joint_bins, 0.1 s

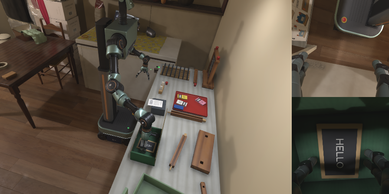R joints 19 53 53 49 -83 63, 431 -673 841, 3 -2 -100, -3 -100 2, 97, tips 0 -58 146, 12 56 147, -12 56 147. L joints -38 26 109 29 -74 17, 180 321 678, -9 -10 -99, -98 -18 11, 126, tips 0 75 145, 12 -74 147, -12 -74 147. Torso joints 742. Base. Camera 512 -1345 1831, -12 75 -65, 97 22 8

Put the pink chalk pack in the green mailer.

124 133 136 134 124 132 198 128 128 128 128 128 128 128 128 128 128 128 128 128 128 128 255 128 128 128 128 128 128 128 128 128 128 128 128 128
